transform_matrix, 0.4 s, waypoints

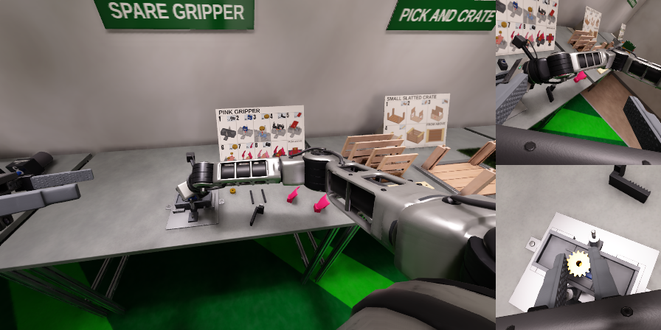R 585 -32 80, 61 20 -77, 31 -95 0, 24. L 408 128 341, 15 -97 -20, -90 -22 37, 110. Base. Camera 118 -37 525, 71 -34 -61, -43 -90 0
right matrix: 0.731 0.311 0.608 0.585 0.238 -0.951 0.199 -0.032 0.640 -0.001 -0.769 0.080; gripper: 0.024
left matrix: 0.407 -0.900 0.154 0.408 -0.127 -0.222 -0.967 0.128 0.904 0.374 -0.205 0.341; gripper: 0.110
base: 0.000 0.000 0.000

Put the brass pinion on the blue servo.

right matrix: 0.730 0.312 0.608 0.586 0.240 -0.950 0.199 -0.032 0.640 0.000 -0.768 0.075; gripper: 0.001
left matrix: 0.407 -0.900 0.153 0.408 -0.126 -0.222 -0.967 0.128 0.904 0.375 -0.204 0.341
